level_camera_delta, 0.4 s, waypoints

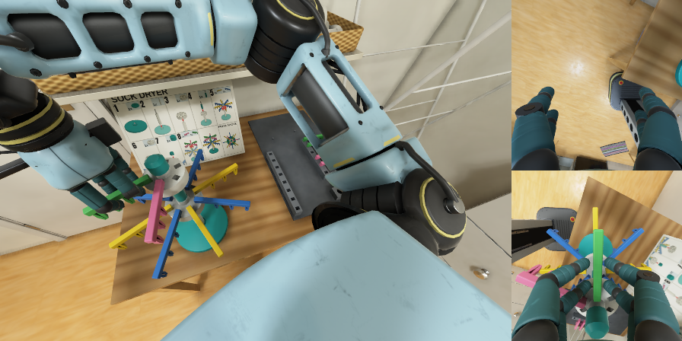R -226 259 145, 1 100 3, -65 -2 76, 19, tips 18 -17 131, 19 18 131, -19 17 131, -19 -16 130. L -482 336 -68, 0 100 0, 79 0 62, 112, tips 19 66 131, 19 -66 131, -19 -66 131, -19 66 131. Base. Head -38 54. Camera 572, 0 81 59, 100 0 0

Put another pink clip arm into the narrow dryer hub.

R510451506500507501510t500494500i500504500m500504500r500494500 L500500500500500500500 B500500500
